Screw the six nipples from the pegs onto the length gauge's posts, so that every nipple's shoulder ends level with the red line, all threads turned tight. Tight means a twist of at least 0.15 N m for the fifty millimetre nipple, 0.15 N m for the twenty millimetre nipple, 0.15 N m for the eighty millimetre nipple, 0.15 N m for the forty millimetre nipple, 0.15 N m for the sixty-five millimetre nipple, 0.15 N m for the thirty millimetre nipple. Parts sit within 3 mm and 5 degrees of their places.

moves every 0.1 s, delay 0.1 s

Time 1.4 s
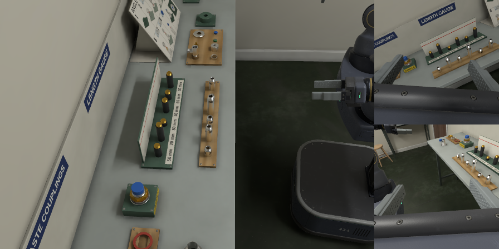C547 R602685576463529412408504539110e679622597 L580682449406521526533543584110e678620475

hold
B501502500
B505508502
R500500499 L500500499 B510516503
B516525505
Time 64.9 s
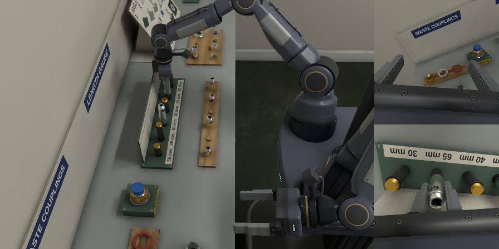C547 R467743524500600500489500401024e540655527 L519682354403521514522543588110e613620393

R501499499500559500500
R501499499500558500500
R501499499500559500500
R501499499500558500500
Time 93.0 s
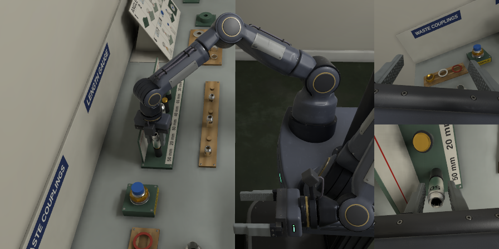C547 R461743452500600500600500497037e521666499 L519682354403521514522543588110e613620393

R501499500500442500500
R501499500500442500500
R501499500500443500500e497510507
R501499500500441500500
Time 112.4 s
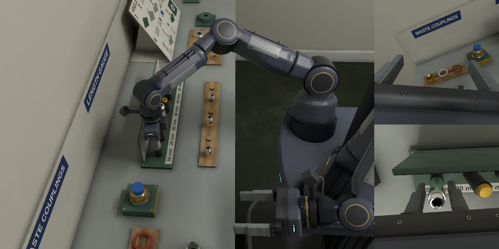C547 R461744452500600500484500599037e519673504 L519682354403521514522543588110e613620393

R501499500500484500500
R501499500500495500500
hold
R501499499499500500500
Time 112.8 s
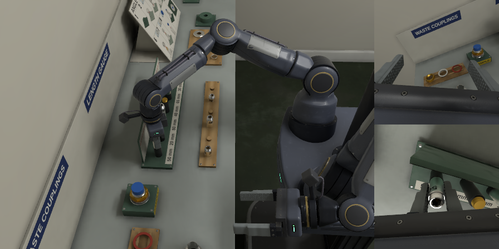C547 R461744453500600501469500595024e519673504 L519682354403521514522543588110e613620393

hold
R501499499499500500493
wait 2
R501499500500522500490e500501500
R501500500500543500500
R501500500500553500500
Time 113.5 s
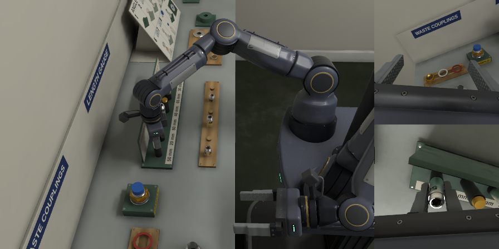C547 R461744452500600500489500599024e519673504 L519683354403521514522543588110e613620393

R501500500500553501500
R501500500500554501500e501494497
R501499500500554500500
R501499500500554500500
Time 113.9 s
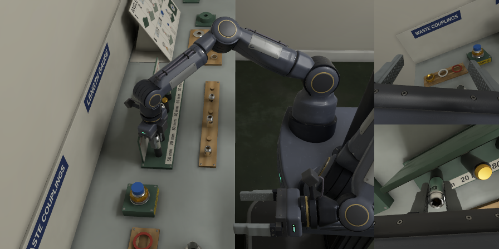C547 R461744452500600500561500579024e520670502 L519682354403521514522543588110e613620393

R501499500500554500500
R501500500500554500500
R501500500500553500500e502494495
R501500500500553500500
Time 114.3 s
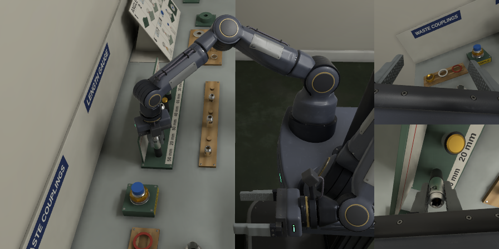C547 R461744452500600500599500515024e521667500 L519682354403521514522543588110e613620393

R501500500500554500500
R501500500500554500500
R501500500500554500500e502494494
R502500500500554500500
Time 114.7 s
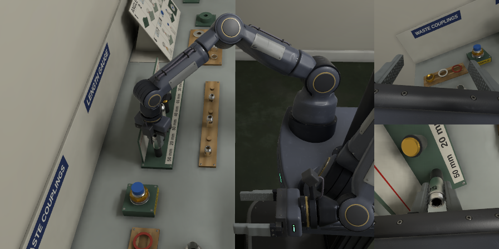C547 R461744452500600500581500441024e522663497 L519682354403521514522543588110e613620393

R502500500500553500500
R502500500500548500500
R502499500500542500500e501496494
R502499500500534500500
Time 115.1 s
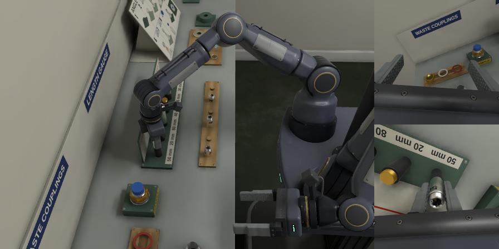C547 R461744452500600500523500403024e523661494 L519683354403521514522543588110e613620393

R502499500500526500500
R501499500500516500500
hold
hold
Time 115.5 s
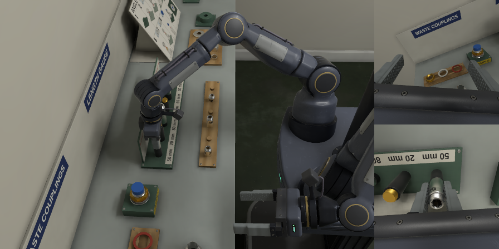C547 R461744452500600500493500400024e523660493 L519682354403521514522543588110e613620393

R501499500500502500513
hold
hold
hold
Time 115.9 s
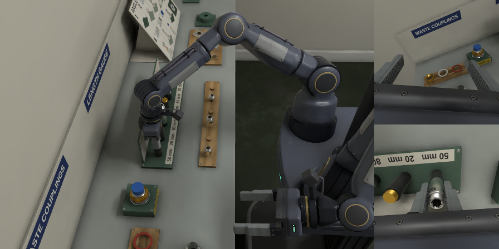C547 R461744452500600500492500400037e523660493 L519682354403521514522543588110e613620393

R500498500500500500500
R500493500500493500500
R501485500500485500500
R501472501500473500500
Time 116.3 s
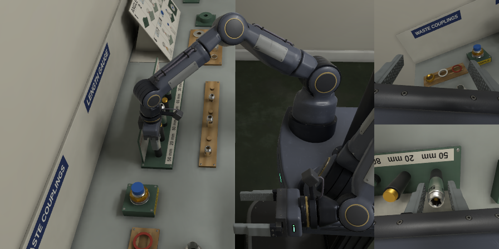C547 R461743452500600500498500400037e524659493 L519683354403521514522543588110e613620393

R502463502500462500500
R508463506500453500500
R516470511500448500500e511489522
R527482520500446500500e515487533
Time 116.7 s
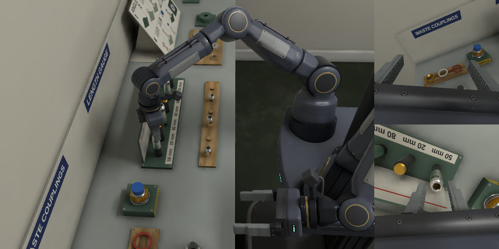C547 R463729454500600500552500414037e528654498 L519683354403521514522543588110e613620393

R536495527500446500500e520486540
R541504531500446500500e524487542
R543508532500445500500e526490542
R542512531500447500500e525494538
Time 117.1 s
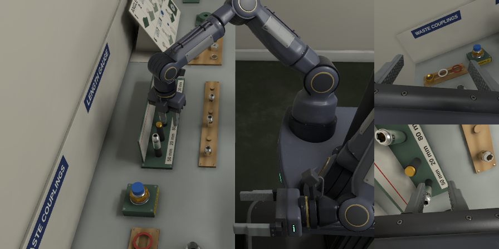C547 R478727464500600500597500476037e538649515 L519682354403521514522543588110e613620393

R542516531500448500500
R542520530500449499500
R541522530501450499500
R536520526500456500500
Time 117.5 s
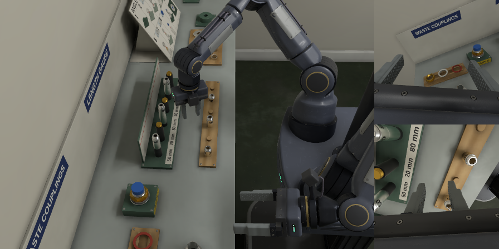C547 R495735477500600500588500548037e549648529 L519682354403521514522543588110e613620393

R531518522500462500500e519504524
R523513517500472500500
R515508510500482499500
R507503504500492500500
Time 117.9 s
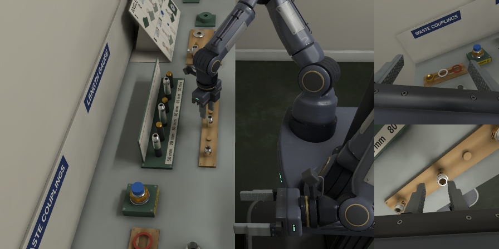C547 R507742485500600500555500583037e555649536 L519682354403521514522543588110e613620393

R503501501500497500500
hold
hold
hold
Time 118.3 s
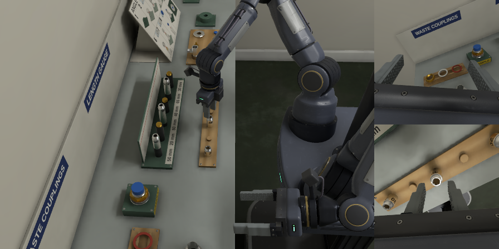C547 R508742486500600500551500586037e556649537 L519682354403521514522543588110e613620393

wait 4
R501505499
R501511499
R501519499
R500523500
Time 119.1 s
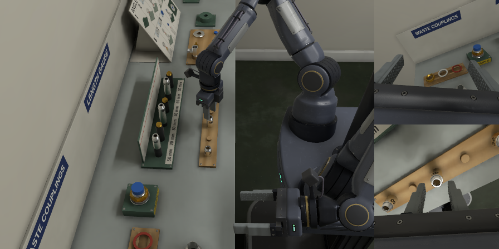C547 R508745485500600500551500586037e554651537 L519682354403521514522543588110e613620393

R501526499
R501525500
R501520500
R501513500
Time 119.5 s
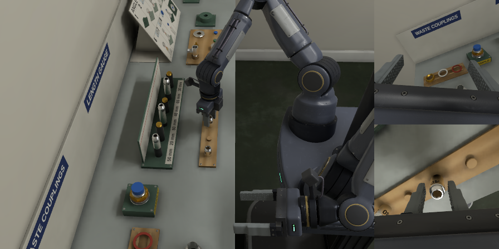C547 R508756485500600500551500586037e548656537 L519682354403521514522543588110e613620393

R501505500
R501501500
hold
R501500499500500500476
hold
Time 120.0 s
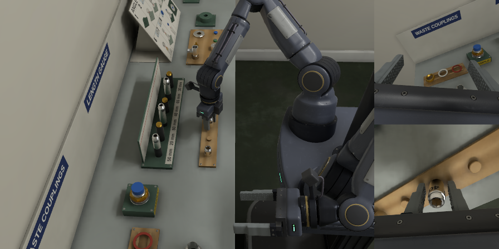C547 R508758485500600500551500586037e548657537 L519682354403521514522543588110e613620393

hold
R500499500
hold
hold
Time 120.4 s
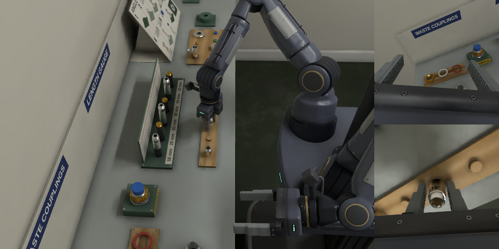C547 R508759485500600500551500586024e548657537 L519682354403521514522543588110e613620393

hold
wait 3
R501492500
R501484500
R501472500501499500500e513487501
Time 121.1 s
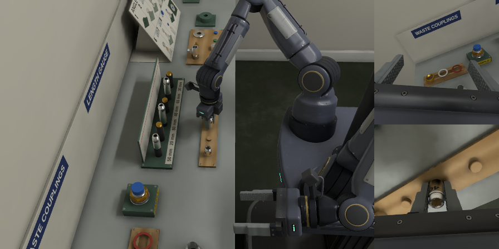C547 R507757485500600500551500586024e549655537 L519682354403521514522543588110e613620393

R500462500501498500500
R495454503500496500500
R488451506500494500500
R475458512500491500500
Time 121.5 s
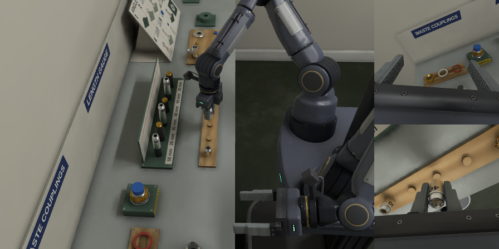C547 R506741486500600500547500588024e557648536 L519682354403521514522543588110e613620393

R464470516500489500500
R457484520500488500500
R453494522500487500500e477524503
R451499523500486500500
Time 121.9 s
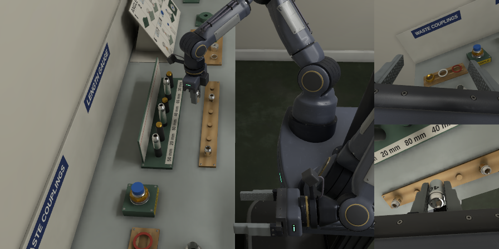C547 R488730495500600500530500595024e551653537 L519682354403521514522543588110e613620393

R452501523500487501500
R457500520501488501500
R463500518501490501500
R474500512501492501500
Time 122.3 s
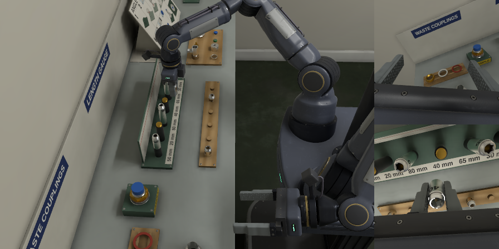C547 R470730504501600500513500599024e541662535 L519682354403521514522543588110e613620393

R484500508500495501500
R493500503
hold
R501499500
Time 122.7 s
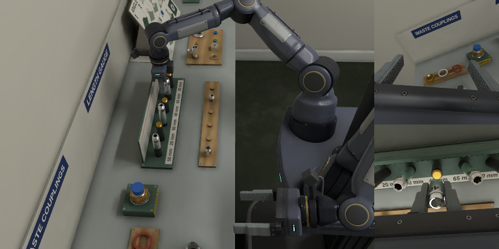C547 R465731506500600500509500600024e538665534 L519682354403521514522543588110e613620393

hold
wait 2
R501504499
R500511499
R500519500
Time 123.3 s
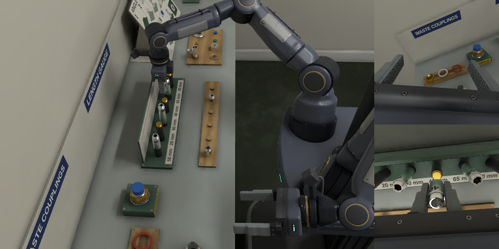C547 R466732506500600500509500600024e538665534 L519682354403521514522543588110e613620393

R501522500e496512504
R501520500e496512504
R501513499
R501508499
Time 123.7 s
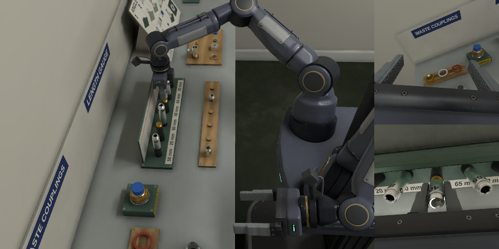C547 R465740506500600500509500600024e537670535 L519682354403521514522543588110e613620393

R501506500
hold
hold
hold
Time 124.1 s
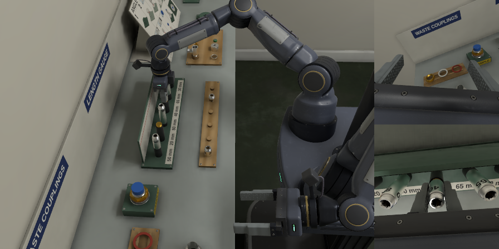C547 R465743506500600500509500600024e537670536 L519682354403521514522543588110e613620393

R500500499500523500500
R500500499500546500500
R500500499500557500500e500493495
R500500499501559500500
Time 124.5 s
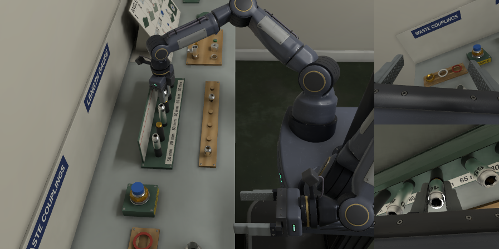C547 R465743506500600500565500576024e537668534 L519682354403521514522543588110e613620393

R501500499500560500500
R501500499500560500500
R501500499500559500500e498493493
R501500499500559500500
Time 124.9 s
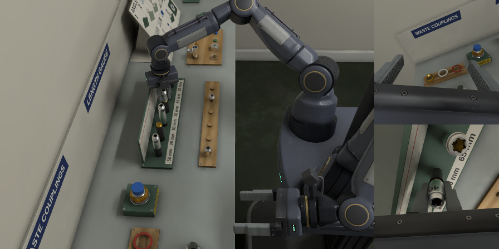C547 R465743506500600500600500503024e537664531 L519682354403521514522543588110e613620393

R501500499500559500500
R501500499500559500500
R501500499500558500500e499494493
R501500499500559500500
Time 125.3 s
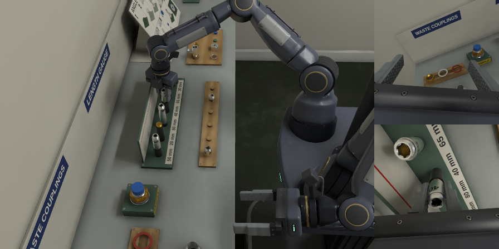C547 R465743506500600500576500435024e537660528 L519682354403521514522543588110e613620393

R501500499500559500500
R501500499500558500500
R501500499500558500500
R501500499499559500500
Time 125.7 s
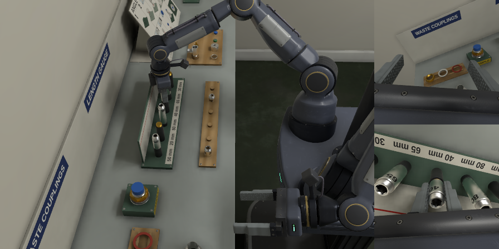C547 R465743506500600500502500400024e537657524 L519682354403521514522543588110e613620393

R501500499499558500500e499495492
R501500499500559500500
R501500499500558500500
R501500499499558500500
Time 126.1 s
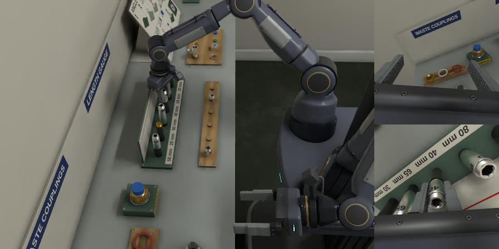C547 R465743506500600500428500431024e536654519 L519682354403521514522543588110e613621393

R501500499500559500500
R501500499500559500500e498495490
R501500499500559501500
R501500499500559500500
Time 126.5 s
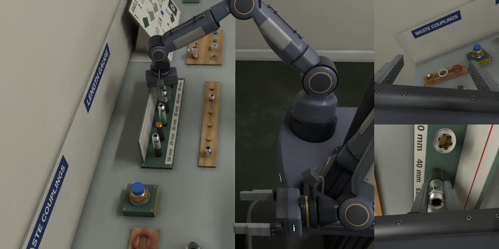C547 R465743506500600500400500508024e536651515 L519682354403521514522543588110e613620393

R501500499500558500500
R501501499500554501513
R500501499500537500500
R500500499500513500500
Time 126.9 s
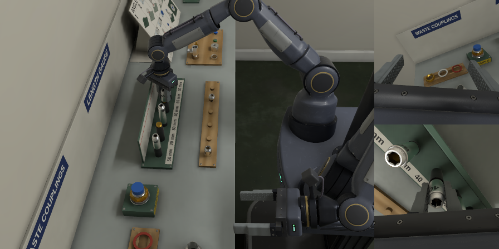C547 R465743506500600500430500572024e535649510 L519682354403521514522543588110e613620393

R500500499500481500500e500504508
R501500500500456500500
R501499501500445500500
R501498500500441501500
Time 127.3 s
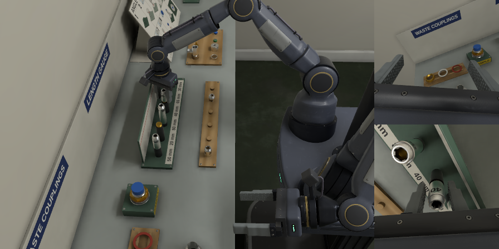C547 R465743506500600500405500532037e535650513 L519682354403521514522543588110e613620393

R501499500500441500500
R501499500500442500500
R501499500500441500500e501508514
R501499500500445500500
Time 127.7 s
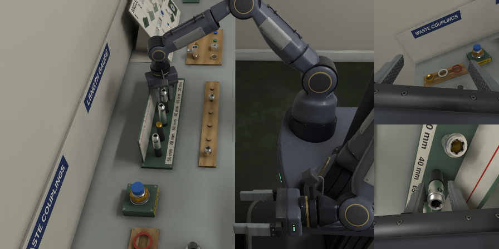C547 R465743506500600500413500451037e536653518 L519682354403521514522543588110e613620393

R501500500500457500500
R501499500500472500500
R501499500500479500500
R501499499500481500500
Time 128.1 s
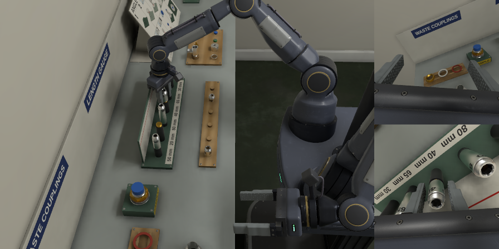C547 R465743506500600500450500414037e536654521 L519682354403521514522543588110e613620393

R501500500500481500500
R501500500500478500500
R501499500500466500500e500507508
R501499500500451500500
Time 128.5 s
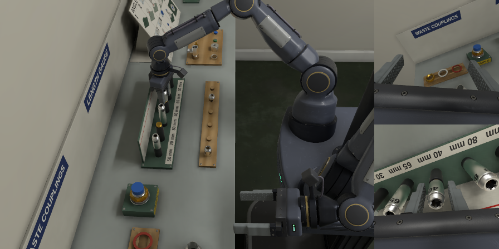C547 R465743506500600500480500402037e536656523 L519682354403521514522543588110e613620393

R501499500500444500500
R501499500500442500500
R501499500500441500500e500510510
R501499500500442500500
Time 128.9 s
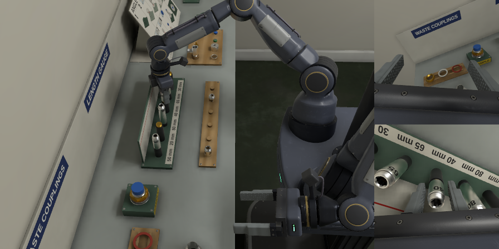C547 R465743506500600500558500419037e537660527 L519682354403521514522543588110e613620393

R501499500500442500500
R500499499500442500500
R501499499500441500500e499511509
R501499499500441500500
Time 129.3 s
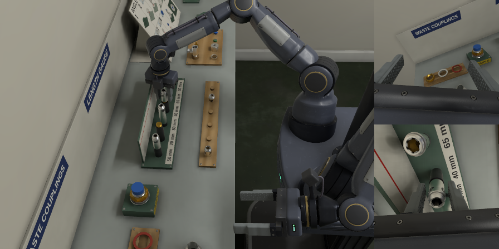C547 R465743506501600500600499500037e537663530 L519682354403521514522543588110e613620393

R501499500500442501500
R501500500500442501500
R501500500500442500500
R501499500500442500500e499512507
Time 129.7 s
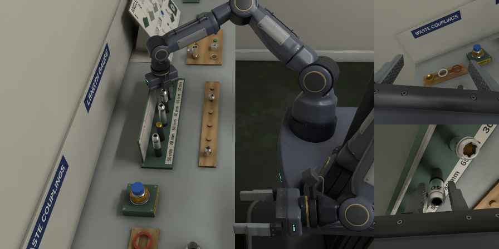C547 R465743506500600500568500573037e537666533 L519682354403521514522543588110e613620393

R501499499500441500500
R501499500500444500480
R501499500500464500500
R500499500500483500500
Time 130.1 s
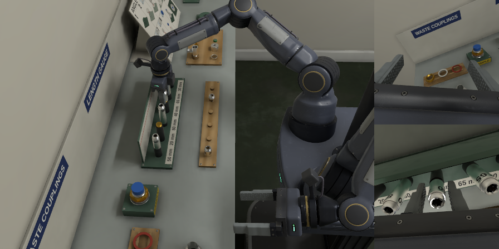C547 R465743506500600500511500599025e537670535 L519682354403521514522543588110e613620393

hold
hold
hold
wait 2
R500500499500523500500
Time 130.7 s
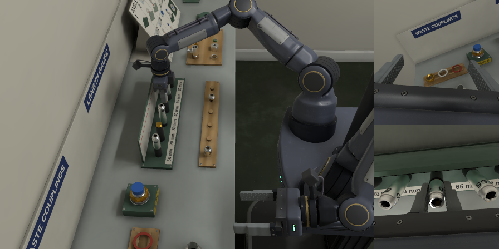C547 R465743506500600500509500600024e537670535 L519682354403521514522543588110e613620393

R500500499500546500500e500495497
R500500499500559500500
R501500499500560500500
R501500499500559500500e500492494
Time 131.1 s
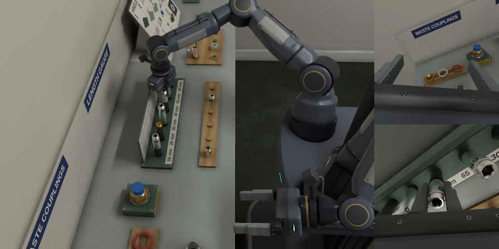C547 R465743506500600500580500561024e537667533 L519682354403521514522543588110e613620393

R501500499500560500500
R501500499500559500500
R501500499500560500500
R501500499500559500500e499493493
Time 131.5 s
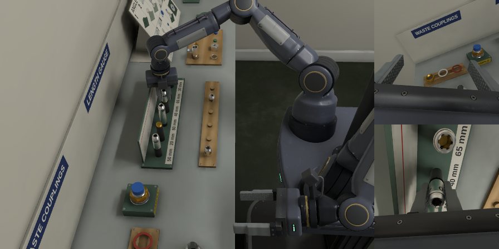C547 R465743506500600500598500481024e537663530 L519682354403521514522543588110e613620393

R501500499500559500500
R501500499500559500500
R501500499500559500500
R501500499500559500500e499493492
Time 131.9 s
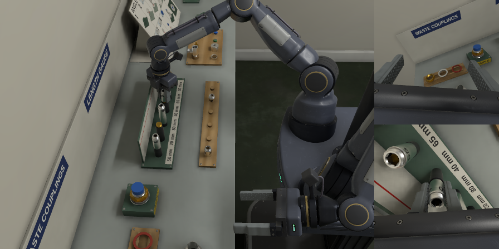C547 R465743506500600500561500421024e537659527 L519682354403521514522543588110e613620393

R501500499500559500500
R501500499500558500500
R501500499500559500500
R501500499500559500500e499494491
